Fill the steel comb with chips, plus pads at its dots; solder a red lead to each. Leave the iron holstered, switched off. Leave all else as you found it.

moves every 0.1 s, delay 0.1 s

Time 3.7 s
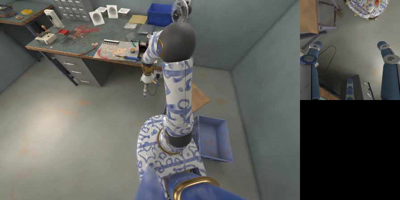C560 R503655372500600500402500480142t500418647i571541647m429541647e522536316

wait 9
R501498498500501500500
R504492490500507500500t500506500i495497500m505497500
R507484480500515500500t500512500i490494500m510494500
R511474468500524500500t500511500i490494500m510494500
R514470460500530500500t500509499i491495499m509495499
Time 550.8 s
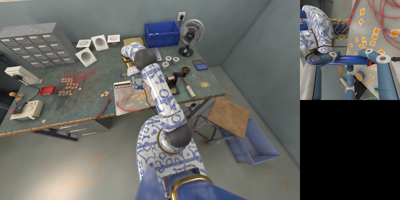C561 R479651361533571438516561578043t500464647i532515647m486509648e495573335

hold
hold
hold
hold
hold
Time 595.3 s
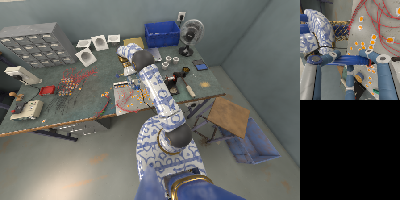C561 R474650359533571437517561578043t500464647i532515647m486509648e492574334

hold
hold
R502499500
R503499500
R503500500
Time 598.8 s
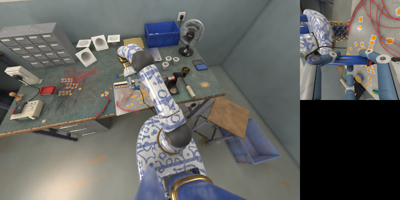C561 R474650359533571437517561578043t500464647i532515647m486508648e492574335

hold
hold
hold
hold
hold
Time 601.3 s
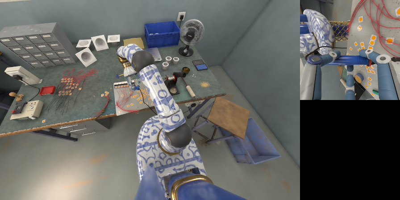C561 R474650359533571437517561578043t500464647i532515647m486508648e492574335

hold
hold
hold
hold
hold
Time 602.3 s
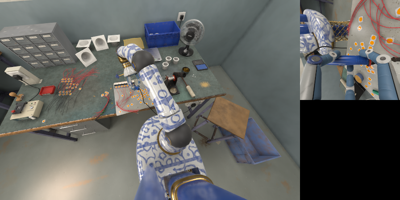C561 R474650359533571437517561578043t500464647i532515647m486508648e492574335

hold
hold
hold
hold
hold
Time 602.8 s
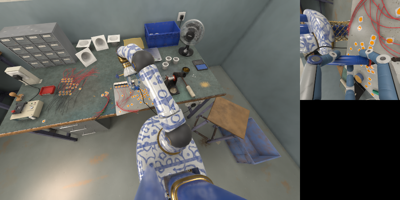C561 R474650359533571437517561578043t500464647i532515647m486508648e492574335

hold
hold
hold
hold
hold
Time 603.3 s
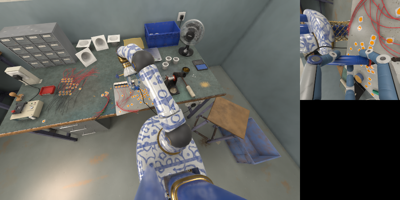C561 R474650359533571437517561578043t500464647i532515647m486508648e492574335

hold
hold
R500498499
R501495499
R503494499
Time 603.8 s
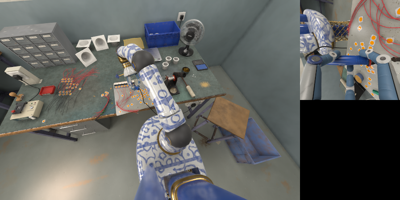C561 R474650359533571437517561578043t500464647i532515647m486509648e492574334

R505496498
R504498498
hold
hold
hold
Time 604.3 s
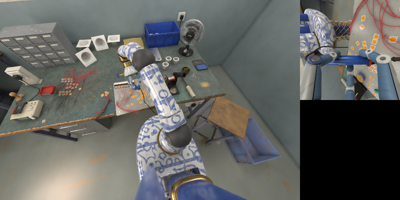C561 R475649359533571437517561578043t500464647i532515647m486509648e493572334

hold
hold
hold
R498495503509498500500
R496492507519496499500
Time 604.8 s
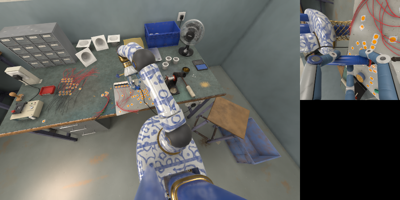C561 R475649359533571437517561578043t500464647i532515647m486509648e493572334

R493500514528493498500
R491513524533492498500e492476474
R490525532534492498500e489487481
R490531537531493499500
R490535540528493499500
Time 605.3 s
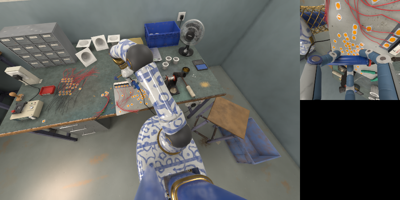C561 R472653369540589480508518598043t500464647i532515647m486509648e490561323

R491535540525494499500
R493529533520495499500
R495521526515496500500
R498511515
R500504506504499500500
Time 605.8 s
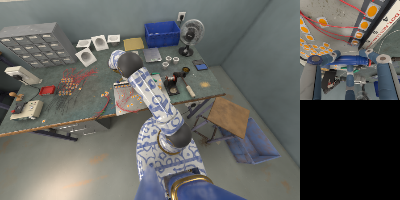C561 R468669388542589518499480598043t500464647i532515647m486508648e481568321

R500500501
hold
hold
hold
hold
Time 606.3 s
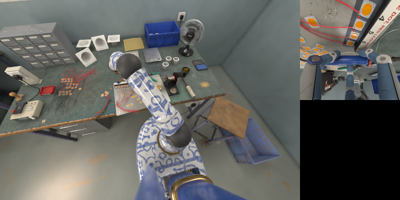C561 R468670390542588522498477597043t500464647i532515647m486508648e480568321

hold
R501492490495501501500
R501483479489502501500
R502473468483504501500
R501467461477505501500
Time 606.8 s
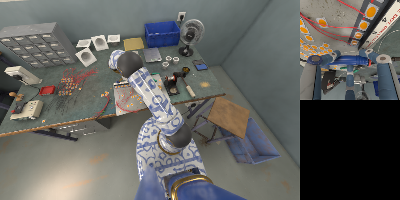C561 R468667386541590515500483599043t500464647i532515647m486508648e482566321

R501463457472506501500
R501462458468507501500
R504468464463509502500
R510476469461509502500
R525485473468507501500
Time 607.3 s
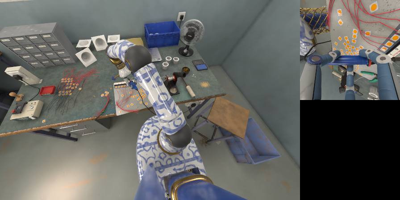C561 R469649364538586467510532594043t500464647i532515647m486508648e490563325

R539490475479505500500
R550493479489503500500
R555495484
R558497486
R559498486
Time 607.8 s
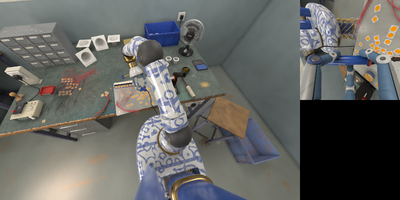C561 R488644352533571438516560578043t500464647i532515647m486508648e501559328

R558499485
R557500483
R557502483
R558504483
R557506483
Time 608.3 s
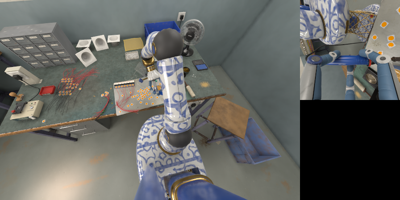C561 R515644344533571438516561578043t500464647i532515647m486508648e514548322

R555507483
R545510486
R533512490
R518510495
R506506498
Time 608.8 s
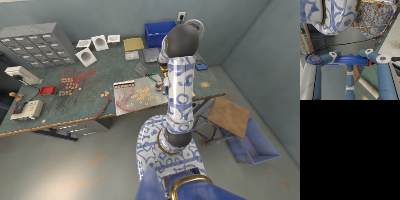C561 R542649336532571438516561578043t500464647i532515647m486508648e522545319

hold
hold
hold
hold
hold
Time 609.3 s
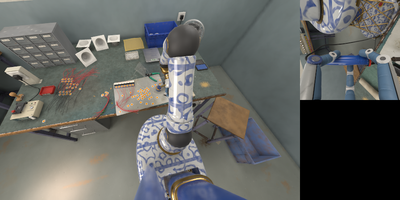C561 R544650335533571438516561578043t500464647i532515647m486508648e523545320

hold
hold
hold
hold
hold
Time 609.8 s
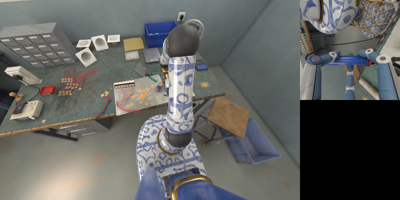C561 R544650335533571438516561578043t500464647i532515647m486508648e523545320

hold
hold
R500492500
R499483502
R494478510
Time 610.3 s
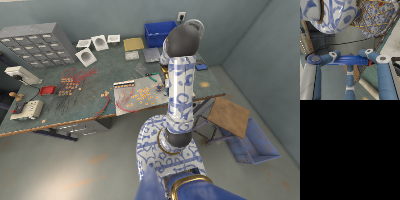C561 R544649335533571438516561578043t500464647i532515647m486508648e523545319

R487479518
R482487525499500500500
R480495528
R483500525
R487501518
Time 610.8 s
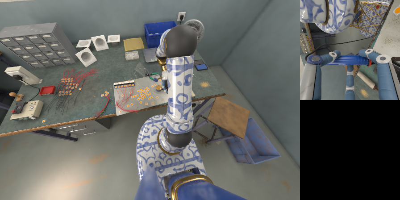C561 R537641345533571437516561578043t500464647i532515647m486508648e521546321

R493504509
R498507504
hold
R500502500
R500500499
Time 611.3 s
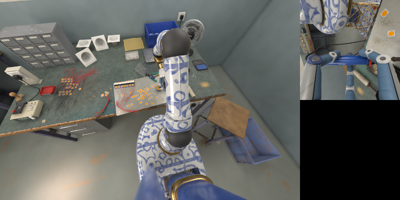C561 R533644350533571437516561577043t500464647i532515647m486508648e519550325

hold
hold
hold
hold
hold
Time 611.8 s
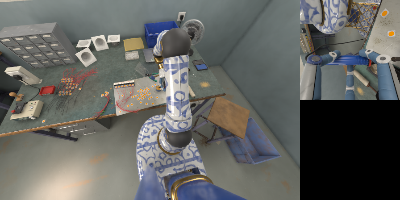C561 R533644350533571437516561578043t500464647i532515647m486508648e519550325

hold
hold
hold
hold
hold
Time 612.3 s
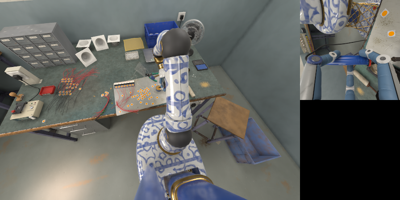C561 R533644350533571437516561578043t500464647i532515647m486508648e519550325

hold
hold
hold
hold
hold
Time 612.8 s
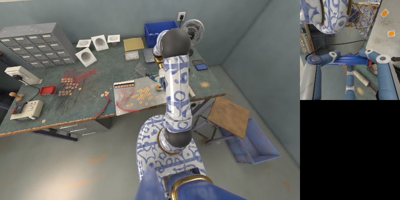C561 R533644350533571437516561578043t500464647i532515647m486508648e519550325

hold
hold
hold
hold
hold
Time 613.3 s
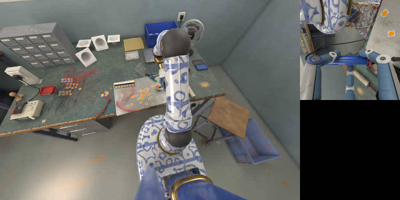C561 R533644350533571437516561578043t500464647i532515647m486508648e519550325

hold
hold
hold
R493494500
R483490500
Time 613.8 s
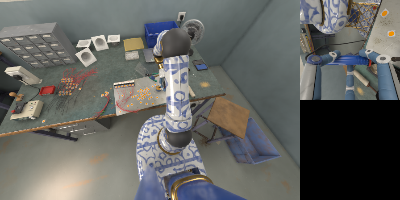C561 R533644350533571437516561578043t500464647i532515647m486508648e519550325

R467492501
R453497501501500500500
R444500501501500501500
R443501501501501501500
R444502501502501501500
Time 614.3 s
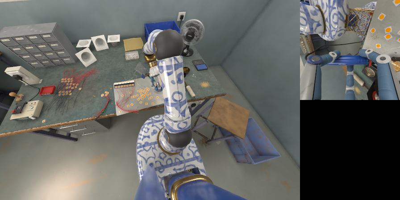C561 R515641351533572438516560578043t500464647i532515647m486508648e512551324

R444503501502501502500
R444504500502500502500
R444505501502500502500
R444506501502501502500
R445507500502501502500
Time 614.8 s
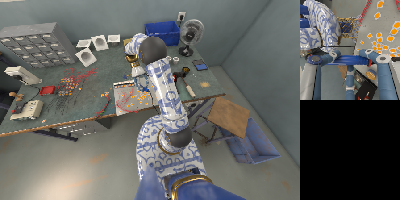C561 R486643351531574441515558580043t500464647i532515647m486508648e500557326

R445508501502501502500
R445508501
R444508501501500501500
R447509501502500501500
R458512501
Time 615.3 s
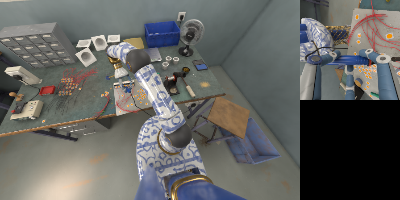C561 R457647352530576443514556582043t500464647i532515647m486508648e486571329

R473514501
R487510501
R495504500
hold
hold
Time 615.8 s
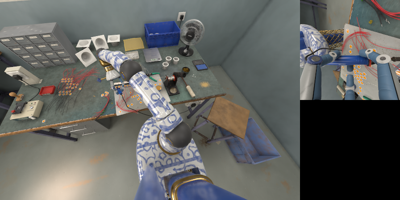C561 R444652352529577444514555583043t500464647i532515647m486508648e479583329

hold
hold
hold
R501501499
R502502498
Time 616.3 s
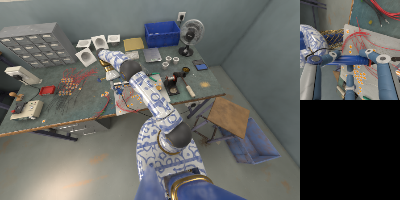C561 R444652352529578444514555583043t500464647i532515647m486508648e479582330

hold
hold
hold
hold
hold
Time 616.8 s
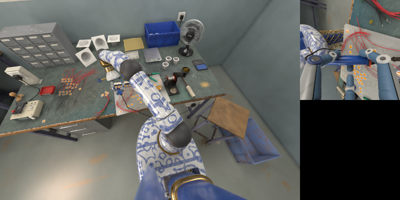C561 R444652352529578444514555583043t500464647i532515647m486508648e479582329

hold
hold
hold
hold
hold
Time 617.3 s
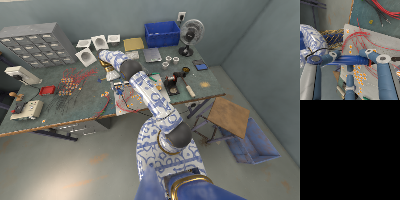C561 R444652352529578444514555583043t500464647i532515647m486508648e479582329

hold
hold
hold
hold
R501501500
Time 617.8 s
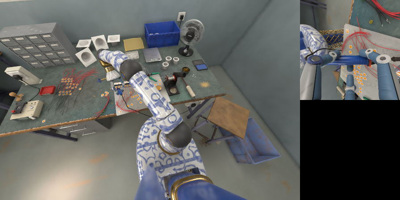C561 R444652352529578444514555583043t500464647i532515647m486508648e479582329

R501502500
R500502499
R500502499
hold
hold
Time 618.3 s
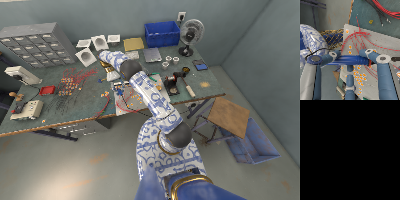C561 R444653352529578444514555583043t500464647i532515647m486508648e479582329

hold
hold
hold
hold
hold
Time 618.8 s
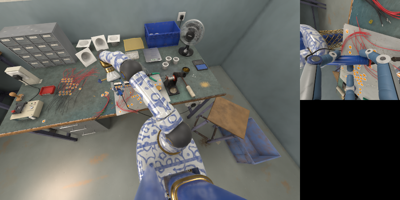C561 R444653352529578444514555583043t500464647i532515647m486508648e479582329

hold
hold
hold
hold
hold
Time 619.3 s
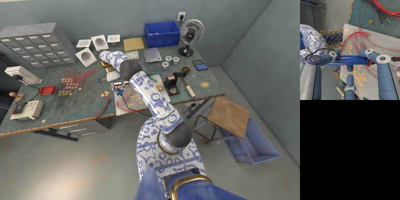C561 R444653352529578444514555583043t500464647i532515647m486508648e479582329

hold
R500500500
hold
hold
hold
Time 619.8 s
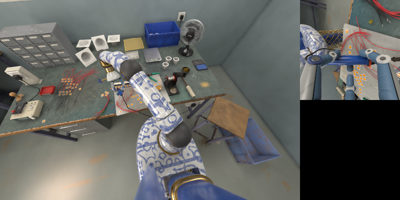C561 R444654352529578444514555583043t500464647i532515647m486508648e479582329

hold
hold
hold
hold
hold
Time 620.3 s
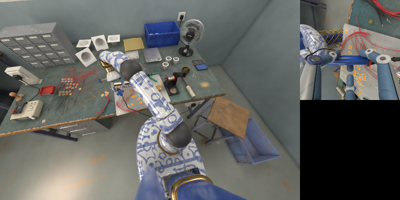C561 R444654352529578444514555583043t500464647i532515647m486508648e479582329

hold
hold
hold
hold
hold
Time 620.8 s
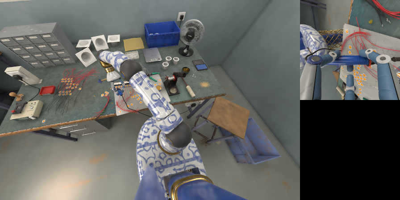C561 R444654352529578444514555583043t500464647i532515647m486508648e479582329

hold
hold
hold
R501498501
R501496501
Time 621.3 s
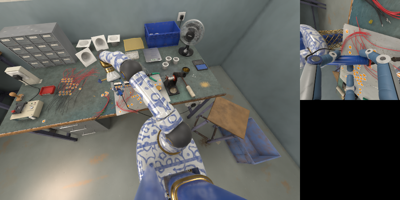C561 R444654352529578444514555583043t500464647i532515647m486508648e479582329

R503495500
R504496498
hold
hold
hold
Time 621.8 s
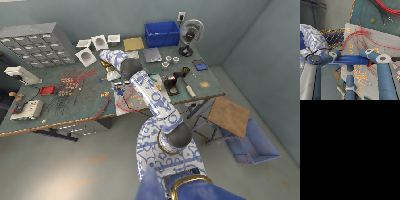C561 R446652352529578444514555583043t500464647i532515647m486508648e480580329

R501499500
hold
hold
hold
R508494503498500499500
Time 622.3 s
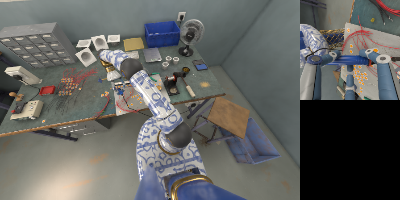C561 R446652352529578444514555583043t500464647i532515647m486508648e480580329

R518490506496500498500
R531489510495500497500
R540491511495500497500
R545493513496500497500
R544496513497499498500
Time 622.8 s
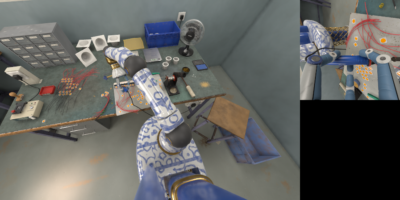C561 R457648355531573439516559579043t500464647i532515647m486508648e485577332

R536502510498499499500
R526506507
R514505504
R505502502
hold
